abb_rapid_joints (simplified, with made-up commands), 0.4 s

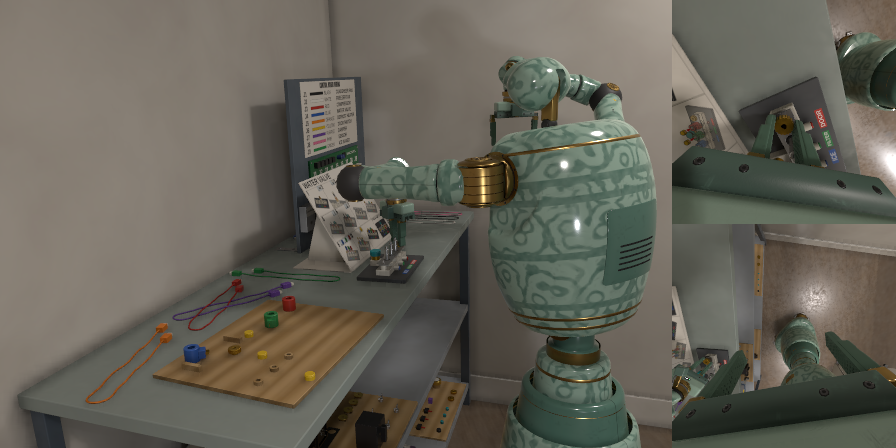R joints 139 50 -95 107 -108 135 -135, 408 -237 332, 0 0 -100, -57 -82 0, 110. L joints 98 34 -93 98 120 -103 6, 509 147 65, 0 -2 -100, -100 -1 0, 25. Torso joints 286. Base. Camera -853 1180 537, 83 -50 -23, -53 -85 -6
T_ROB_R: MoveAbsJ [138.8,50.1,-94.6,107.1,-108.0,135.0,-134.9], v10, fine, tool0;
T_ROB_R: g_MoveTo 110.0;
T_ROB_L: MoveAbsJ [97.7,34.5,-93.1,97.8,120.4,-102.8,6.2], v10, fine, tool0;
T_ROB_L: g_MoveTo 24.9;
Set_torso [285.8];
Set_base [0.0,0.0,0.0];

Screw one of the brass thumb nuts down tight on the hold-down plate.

T_ROB_R: MoveAbsJ [138.8,50.1,-94.7,107.1,-108.0,135.0,-134.9], v10, fine, tool0;
T_ROB_L: MoveAbsJ [98.7,34.4,-94.3,97.8,120.3,-101.9,12.5], v20, fine, tool0;
T_ROB_L: g_MoveTo 35.5;
Set_base [0.1,0.1,0.0];
